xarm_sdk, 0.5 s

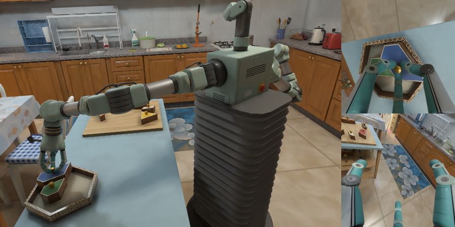R 287 -416 293, 86 31 -40, 30 -95 -9, 142, tips 0 -82 147, 71 41 147, -71 41 147. L 268 831 88, -10 26 -96, 97 -18 -15, 13, tips 0 15 146, 12 -6 145, -12 -6 146. Base. Camera -600 888 665, 72 -55 -43, -62 -78 -4
right.set_servo_cartesian([287.2, -415.9, 293.4, -167.3, -65.7, 5.8])
right.set_gripper_position(850)
right.move_thumb(0.0, -82.0, 146.6)
right.move_index(70.7, 40.8, 146.7)
right.move_middle(-70.7, 40.8, 146.7)
left.set_servo_cartesian([268.4, 830.9, 88.2, -171.1, -13.8, 77.1])
left.set_gripper_position(76)
left.move_thumb(0.0, 15.0, 145.7)
left.move_index(12.5, -6.4, 145.4)
left.move_middle(-12.4, -6.4, 146.0)
base.move(0.0, 0.0, 0.0)

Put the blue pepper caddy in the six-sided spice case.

right.set_servo_cartesian([287.2, -416.0, 293.4, -167.0, -65.7, 5.5])
right.move_thumb(0.0, -81.8, 146.7)
right.move_index(70.7, 40.8, 146.8)
left.set_servo_cartesian([267.9, 831.2, 74.6, -171.1, -13.9, 77.1])
left.set_gripper_position(0)
left.move_thumb(0.0, 0.7, 138.2)
left.move_index(-2.5, 3.4, 135.6)
left.move_middle(3.7, 4.4, 135.0)
